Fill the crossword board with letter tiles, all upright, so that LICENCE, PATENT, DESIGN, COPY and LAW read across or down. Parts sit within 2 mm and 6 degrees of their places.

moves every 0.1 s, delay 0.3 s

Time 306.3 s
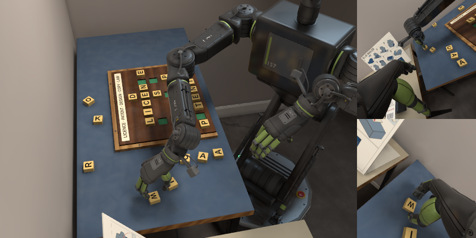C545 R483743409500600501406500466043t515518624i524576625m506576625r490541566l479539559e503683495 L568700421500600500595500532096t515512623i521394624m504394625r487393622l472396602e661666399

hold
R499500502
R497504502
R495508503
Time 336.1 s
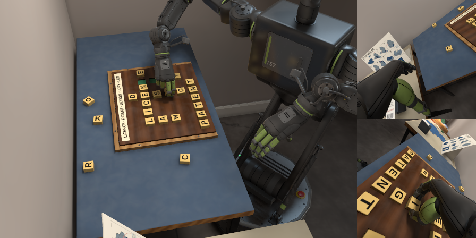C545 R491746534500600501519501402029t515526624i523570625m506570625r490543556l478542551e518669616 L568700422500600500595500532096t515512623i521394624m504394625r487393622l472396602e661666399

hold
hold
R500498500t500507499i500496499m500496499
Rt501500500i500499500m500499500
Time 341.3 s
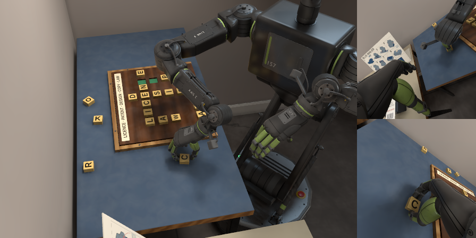C545 R506750449500600501400500507032t515524624i524571625m506571625r490540566l479539559e492687511 L568700421500600500595500532096t515512623i521394624m504394625r487393622l472396602e661666399

Rt501516497i499493499m499492498
R500497501t501513497i499492499r500500497l501500497
R501486501t501514497i499491499m500491498r500500497e499483497
R500473502i499491498r500500497l501501498e498466496
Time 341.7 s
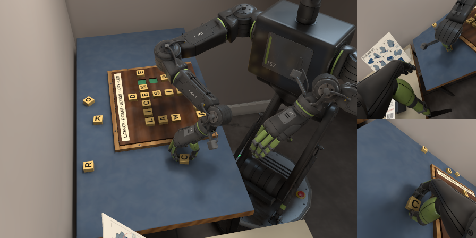C545 R506750449500600501400500506030t515526624i523571625m507571625r490540564l479539558e492687511 L568700421500600500595500532096t515512623i521394624m504394625r487393622l472396602e661666399

R499467505t501515496r500500497l500500498e497460500 Le498501500
R496470512501499500500r500500497l500500498e496462507
R490480526501498500500e489475523
R483491541500497500500r500501498l500501498e483489540
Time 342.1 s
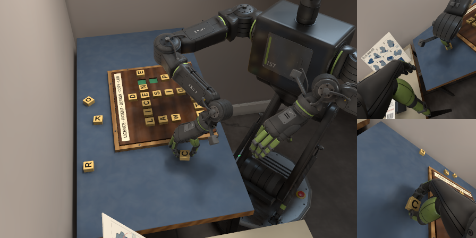C545 R506743449500600500400500506029t515525624i523569625m507569625r490540561l479539555e491680510 L568700421500600500595500532096t515512623i521394624m504394625r487393622l472396602e661666399

R478497552500497500500e480494554
R476500558500496500500e484497561
R476499559500496500500i500493498r499501499l500501499e488498568
R476499559500496500500e495501572
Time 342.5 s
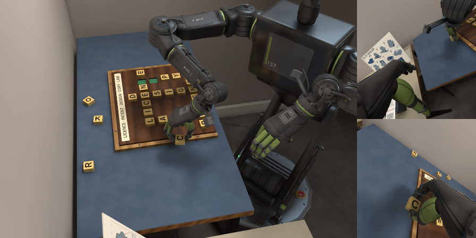C545 R501736462500600501400500503029t515525624i523569625m507569625r491540558l479540552e487668520 L568700421500600500595501532096t515512623i521394624m504394625r487393622l472396602e661666399

R476499559500496500500
R476499559500496500500r500501499l500501500
R476499559501496500500
R475499559501496500500
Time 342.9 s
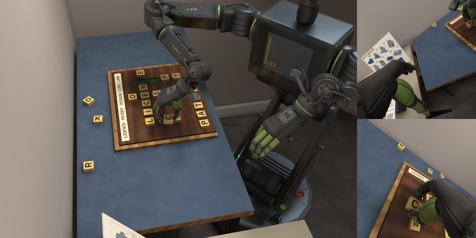C545 R489736490500600500400500496029t515525624i524569625m507569625r490541557l478541551e482668558 L568700422500600500595501532096t515512623i521394624m504394625r487393622l472396602e661666399

R476499558500497500500
R476499559500497500500
R476499559500496501500
R475500559500496501500
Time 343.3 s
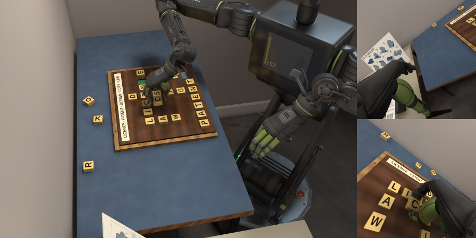C545 R479736513501600501400501491029t515525624i524569625m507569625r490542556l478542551e489672585 L568700422500600500595500532096t515512623i521394624m504394625r487393622l472396602e661666399

R476504557500496500500e556514540
R478508552501496500500e546509528
R484511539501497501500e532505517
R489513526
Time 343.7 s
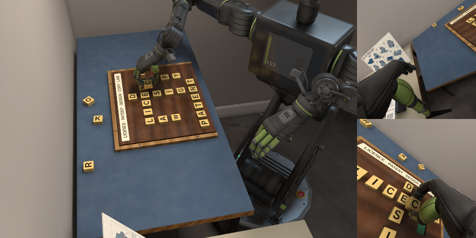C545 R468737538500600501401501485029t515525624i524569625m507569625r490542556l478542551e513679613 L568700422500600500595500532096t515512623i521394624m504394625r487393622l472396602e661666399

R495511512
R498508504500500500500
R500504499
hold
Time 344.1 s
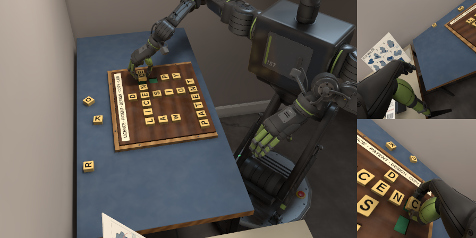C545 R462742554500600501402500482029t515525624i524569625m507569625r490542556l478542551e528682621 L568699422500600499595501532096t515512623i521394624m504394625r487393622l472396602e661666399

hold
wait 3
R501498498
hold
hold
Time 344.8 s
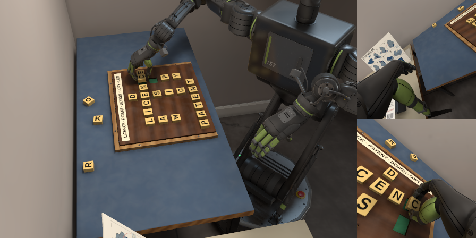C545 R462744554500600501402500482029t515525624i524569625m507569625r490542556l478542551e528682621 L568700422500600499595500532096t515512623i521394624m504394625r487393622l472396602e661666399

R501499499
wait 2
R501501499
R500502499500499500500
R500504500
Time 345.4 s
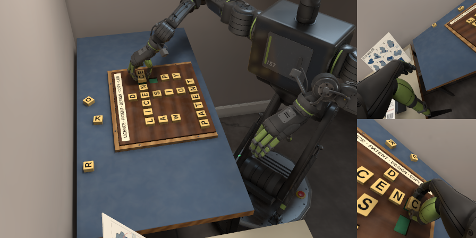C545 R462744553500600501402500482029t515525624i524569625m507569625r490542556l478542551e527681621 L568700422500600499595500532096t515512623i521394624m504394625r487393622l472396602e661666399

R500505500
R501505500
R501504499
R501502499
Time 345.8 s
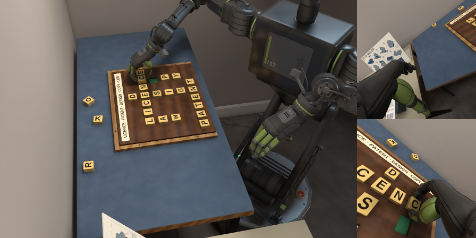C545 R462745553500600501402501481029t515525624i524569625m507569625r490542556l478542551e527681621 L568700422500600499595500532096t515512623i521394624m504394625r487393622l472396602e661666399

hold
hold
Rt501512497i499495499m499494498
R500498500t500504499i500498499m500498499
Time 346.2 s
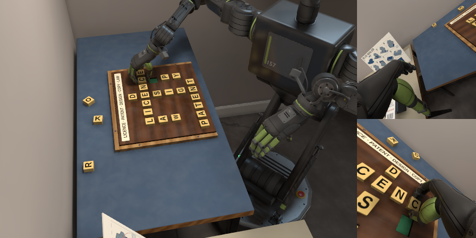C545 R462747553500600501402500481029t515525624i524569625m507569625r490542556l478542551e527681621 L568700422500600499595500532096t515512623i521394624m504394625r487393622l472396602e661666399

R500497500t500499500i500501500m500501500
R501495500t500497500i500503500m500503500
R501490499t500495500i500505500m500505500
R498485498500499500500t500494500i500505500m500505500r500500503l501498502
R489482494500496500500t500496500i500503500m500503500r500499504l500499503
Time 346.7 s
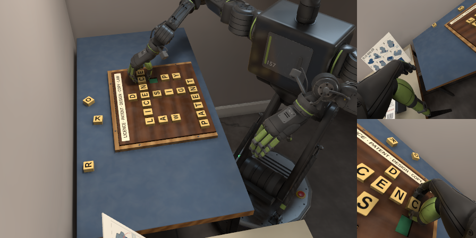C545 R462746553500600501402500481033t515523624i524571625m507571625r490542556l478542551e527681621 L568700422500600499595500532096t515512623i521394624m504394625r487393622l472396602e661666399

R477482489500492500500r500498507l500498505e484500492
R462487481500486500500l500500504e471497485
R450493475500481500500r500499505l500500502e461493477
R445497471500479500500r500500502l500500502e455491469
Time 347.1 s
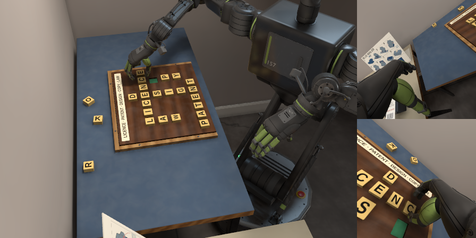C545 R458741552500600501403501477043t515518624i524575625m507576625r490541560l478540554e526680620 L568700422500600499595501532096t515512623i521394624m504394625r487393622l472396602e661666399

R445498469500479501500r500500502e456490464
R446502467500478501500
R448504468500479501500l501500501
R453506470500481501500
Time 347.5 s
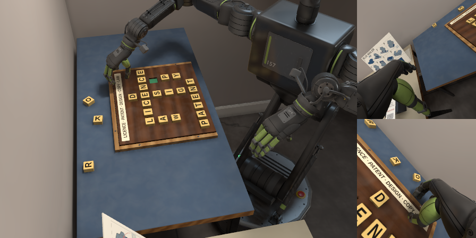C545 R434739539501600502415502447043t515518624i524576625m507576625r490540565l478540558e506677606 L568700422500600499595500532096t515512623i521394624m504394625r487393622l472396602e661666399

R462508475500485501500
R477507485500490501500l500499501
R490505493500495501500
hold
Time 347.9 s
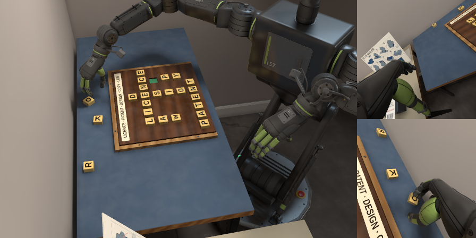C545 R416741528501600502431502428043t515518624i524576625m507576625r490540566l479540559e492674590 L567700422500600500595500532096t515512623i521394624m504394625r487393622l472396602e661666399

hold
hold
hold
hold
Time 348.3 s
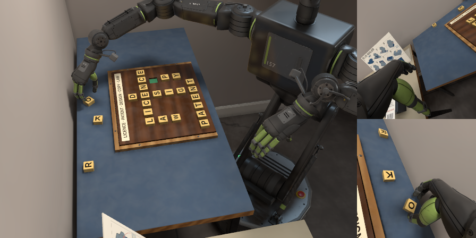C545 R411743525500600502436501423043t515518624i524576625m507576625r490540566l478539559e488675581 L568700422500600499595500532096t515512623i521394624m504394625r487393622l472396602e661666399

hold
hold
R502498501
hold
hold
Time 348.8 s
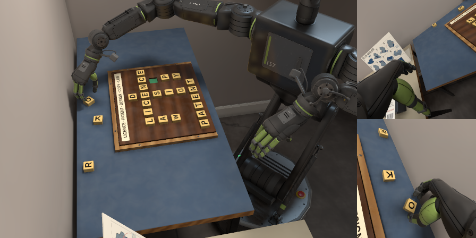C545 R411743525500600502436502423043t515518624i524576625m507576625r490540566l478539559e488675581 L568700422500600500595500532096t515512623i521394624m504394625r487393622l472396602e661666399

hold
R498503499
R496508499
R497512499
R499512500t500505500i500495500m500494500
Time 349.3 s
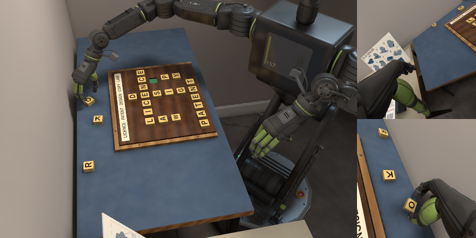C545 R411743525500600502436502423043t515518624i524576625m507576625r490540566l478539559e488675581 L568700422500600500595500532096t515512623i521394624m504394625r487393622l472396602e661666399

R500509500t500501500i500500501m500499500
R501506500t500507499i499498500m500497499r500500499l500500499
R501503500t500504500i500496500m500495500r500501500l501500500
Ri500495500m500495500
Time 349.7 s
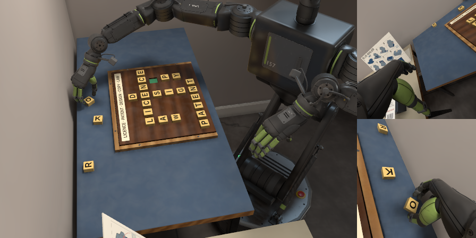C545 R410748525500600502436502423041t515519624i524574625m507574625r490540566l478539559e486677578 L567700422500600500595500532096t515512623i521394624m504394625r487393622l472396602e661666399

R501499500t500499500i500496500m500499500l500500501
Rt500498500i500495500m500502500
Rt500503500i500499500m500498500
Rt501511498i500497499m499494499r500500498l500501498
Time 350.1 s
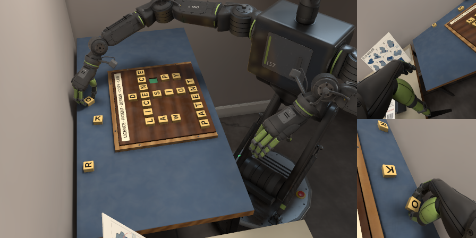C545 R409750525500600502436501423032t515523624i524570625m507570625r490541566l479539559e486678577 L568700422500600500595500532096t515512623i521394624m504394625r487393622l472396602e661666399

R501496500t502518496i499494498m499491497r500500497l501500497
R501485500i499493498r500500497l501501497
R502472500500499500500t501517496i499492498m500491497r500500497l501501497
R505466503500498500500r500500497
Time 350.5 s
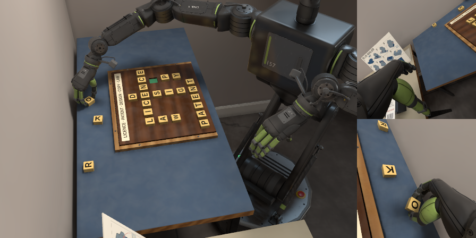C545 R409750525500600502436502423030t515524624i524569625m506569625r490541565l478539559e486678577 L568700422500600500595500532096t515512623i521394624m504394625r487393622l472396602e661666399

R510468505500496500500m500492498r500500497l500500498e506489515
R522479513500491500500r500500497l500500498
R535490521500485500500
R546497527499481500500t501516496r500501497l500501498
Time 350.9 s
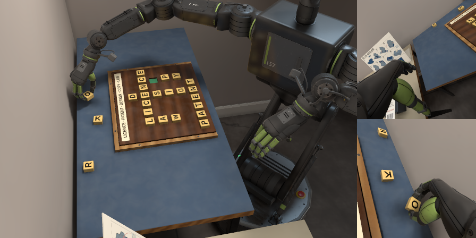C545 R410741525500600502437502422029t515524624i524568625m506568625r490541562l479540555e487675580 L567700422500600500595500532096t515512623i521394624m504394625r487393622l472396602e661666399

R553498529499479500500e530507542
R559499529500478500500e534508540
R561499528500477499500r499501498l500501499e536510536
R561499526500477499500
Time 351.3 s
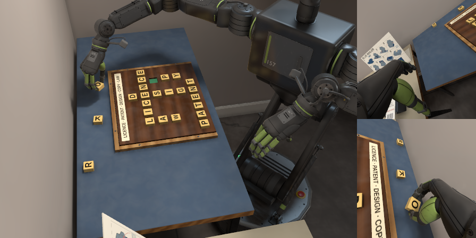C545 R426736534500600501456501410029t515524624i524568625m506569625r490541558l479541553e498675599 L568700422500600500595500532096t515512623i521394624m504394625r487393622l472396602e661666399

R561501525500478499500
R560505524500479499500
R557508522500480499500e535507521
R544512516500484499500e526507514
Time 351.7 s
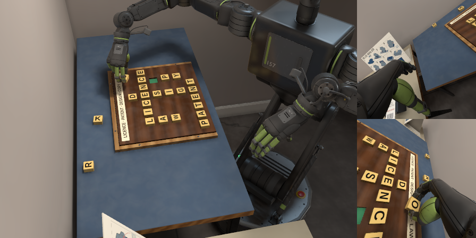C545 R448736545499600501484501401029t515524624i524568625m506568625r490542556l478542551e510678610 L568699422500600500595501532096t515512623i521394624m504394625r487393622l472396602e661666399

R530514510500489499500
R515512505
R505508501501498499500
R501504499
